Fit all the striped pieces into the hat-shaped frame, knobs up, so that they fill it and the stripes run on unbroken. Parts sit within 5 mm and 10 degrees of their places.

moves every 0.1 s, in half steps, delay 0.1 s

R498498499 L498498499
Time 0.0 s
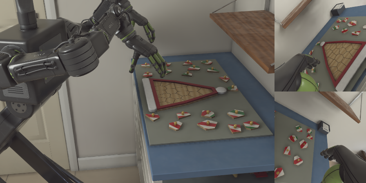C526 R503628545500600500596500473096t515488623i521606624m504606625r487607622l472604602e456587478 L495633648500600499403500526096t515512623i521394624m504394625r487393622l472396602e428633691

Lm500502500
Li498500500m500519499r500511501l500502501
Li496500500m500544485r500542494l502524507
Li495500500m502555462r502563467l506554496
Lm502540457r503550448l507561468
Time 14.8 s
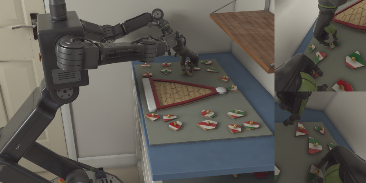C526 R556683671500600499582500557011t515528625i515565626m506544574r490540566l478539559e501623589 L539673706500600499418500558011t515472625i515435626m506457574r490460566l478461560e450643709

R497502498
R498498496
hold
hold
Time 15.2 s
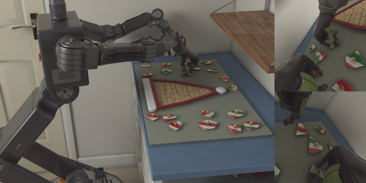C526 R556684671500600499582500557011t515528624i515565626m506544574r490540566l478539559e501624589 L539673706500600499418500558011t515472625i515435626m506457574r490460566l478461560e450643709

Rt500499500
hold
hold
hold
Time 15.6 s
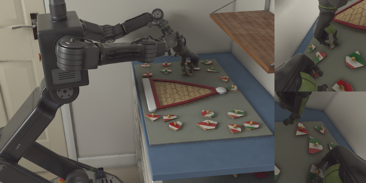C526 R556684671500600499582501557011t515528624i515565626m506544574r490540566l478539559e501624589 L539673706500600499418500558011t515472625i515435626m506457574r490460566l478461560e450643709

R497496498t500502500i500497500
Rt500505500i501495500
Ri501494500 L498498496500502500500
Rt500505500i501494500 L495498492500504500500
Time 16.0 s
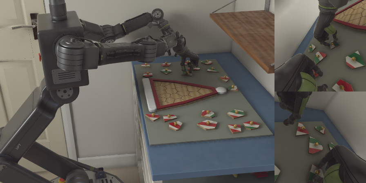C526 R556683671500600499582501557008t515530624i515563626m506544574r490540566l478539559e501624589 L539673706500600499418500558011t515472625i515435626m506457574r490460566l478461560e450643709

R495496497t500499500i501494500 L494496487500508500500
Rt500499500i501493500 L492496483500512500500
Rt500502499i500497499 L491498480500514500500
Rt500508498i500494497m500500499l501500499 L490498479500516500500
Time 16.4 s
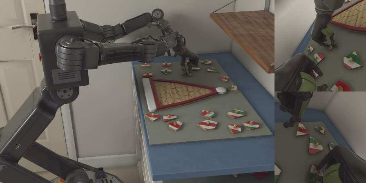C526 R556683671500600499582500557004t515531625i516557626m506544574r490540566l478539559e501624589 L539673704500600499422500562011t515472625i515435626m506457574r490460566l478461560e450643709

Rt501514496i501490495m500500497r500500497l501500497 L489498476500516500500
R498492496t502516495i503486494 L489498476500518500500
R498468496m500500497r500500497l501500497 L489498476500518500500
R499444494m500500497r500500497l501500498 L491498477500516500500
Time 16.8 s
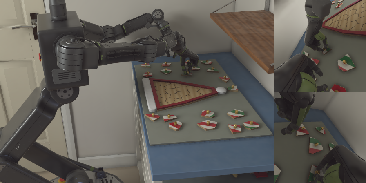C526 R556683671500600499582500557001t515533624i516555625m506544572r490540563l479539557e501623589 L537673700500600499430500571011t515472625i515435626m506457574r490460566l478461560e451644708

R493446486500504500500m500500497l501501498 L489498476500516500500
R483464470500512500500m500500497r500500497l500500498 L489498476500518500500
R473482447500522500500 L489498476500518500500
R461492425500532500500m500500497r500501497l500500498 L491498477500516500500
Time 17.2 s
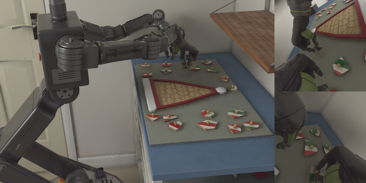C526 R555674669500600499584500555001t515534624i518555625m506544569r490540561l479540555e505619583 L535673696500600499438501578011t515472625i515435626m506457574r490460566l478461560e451644708

R451498406500542500500e533486424 L489498476500516500500
R443498397500548500500m500500497l500501498e526488426 L489498476500516500500
R442498391499550502500e520490432 L490498479500518500500
R440500390499550502500m500501498r499501499l500501499 L490500479500518500500
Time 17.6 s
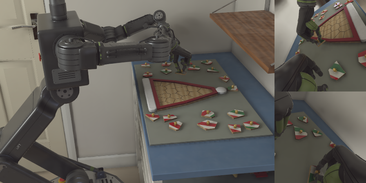C526 R545673650501600500596499527001t515534624i518555625m506544565r490541558l479540552e513616566 L533673691500600499450501586011t515472625i515435626m506457574r490460566l478461560e452645707

R442500391499552502500 L491498477500516500500
R440498390499552502500 L489496476500516500500
R441500388498550503500t503514496i501487495r500501499l500501499e504508453 L489498476500516500500
R442500391498550503500e505480456 L491498477500516500500
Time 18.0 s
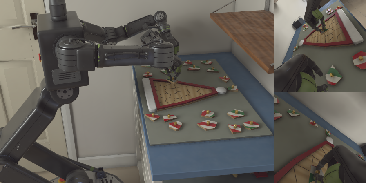C526 R532673627501600501599499490001t515534624i518555625m506545563r490541557l478541551e515617553 L531673687500600499461500592011t515472625i515435626m506457574r490460566l478461560e453645706

R447498402497546501500e504454467 L490498479500516500500
R455500414497540501500e501446477 L492498483500514500500e505498496
R468506439498528503500e500456486 L494504487500510500500
R479512463498518503500e500474493 L495510492
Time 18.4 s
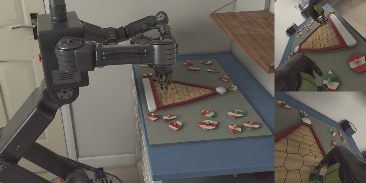C526 R521673606501600501591499458001t515534624i517556625m506545563r490542556l478542551e516609545 L529674683500600499472501596011t515472625i515435626m506457574r490460566l478461560e454646705

R490520482e500492500 L498512496500502500500
R495524492e501504503 L497510498
R498512499e501508503 L499500497
Re501506503
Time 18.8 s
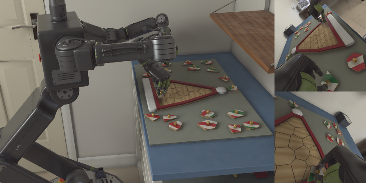C526 R519677601500600500587500451001t515534624i517556625m506545563r490542556l478542551e516607544 L529676682499600499475501597011t515472625i515435626m506457574r490460566l478461560e454646704

hold
hold
hold
hold
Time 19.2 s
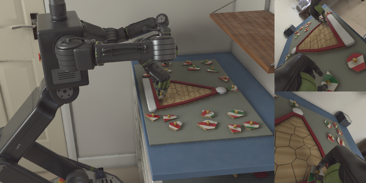C526 R518678601499600500587500451001t515534624i517556625m506545563r490542556l478542551e516607544 L529676682499600499475501597011t515472625i515435626m506457574r490460566l478461560e454646704

R501498498500506500500e499492509 L499500497
R504500500500518500500e499484521 L499504497
R505502503500520500500 L499506497
R502504501e500498512 L499506497
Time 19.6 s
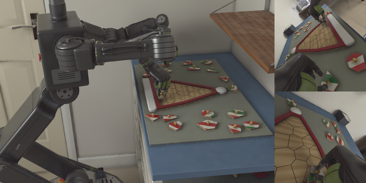C526 R519678601499600499584500446001t515534624i517556625m506545563r490542556l478542551e516606546 L529677682499600499475501597011t515472625i515435626m506457574r490460566l478461560e454646704

R499506497e500498504 L499508497
R499506497501500498500 L499508497
R499506497 L498508499
R498506499 L498506499
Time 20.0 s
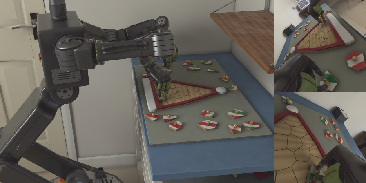C526 R519679602500600500582500442001t515534624i517556625m506545563r490542556l478542551e516605548 L529679682499600499474501597011t515472625i515435626m506457574r490460566l478461560e454647704

R498508499 L498506499
R497506498 L499506497
R497504498 L498506496
L497506498
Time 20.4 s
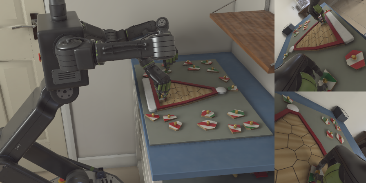C526 R519681602500600500582500442001t515534624i517556625m506545563r490542556l478542551e516607548 L529681682499600499474501597011t515472625i515435626m506457574r490460566l478461560e454648703

L498506499
L498504499
L499504497
L499502497
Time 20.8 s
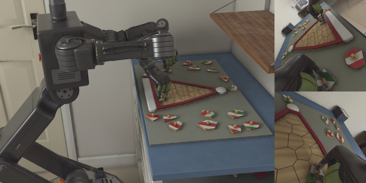C526 R519681602500600500582500442001t515534624i517556625m506545563r490542556l478542551e516607548 L529683682499600499475501597011t515472625i515435626m506457574r490460566l478461560e453649703

L499502497
L498502499
L498498499
hold
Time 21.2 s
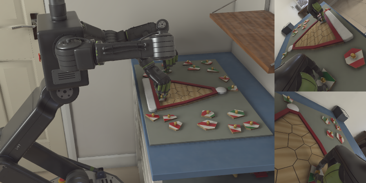C526 R519681602500600500582500442001t515534624i517556625m506545563r490542556l478542551e516607548 L529684682500600499474501597011t515472625i515435626m506457574r490460566l478461560e453649703

Lt500501500
hold
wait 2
Rt503512496i501489496r500501500 L497496498t500497500i500504500
R498500499t501505499i500495499 Lt500495500i500506500
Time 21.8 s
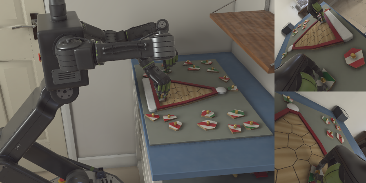C526 R519681602500600500582500442001t515534624i517556625m506545563r490542556l478542551e516607548 L529684682499600499474501597011t515472624i515435626m506457574r490460566l478461560e453649703

Rt500499500i500501500r500499500 Lt500495500
R499496497t500497500i500503500r500499500 Lt500495500i501506500
R499478497t500496500i500505500 Lt500495500i501506500
R499458497t500494500i499509500m500500502r500500503l500499503 Lt500498500
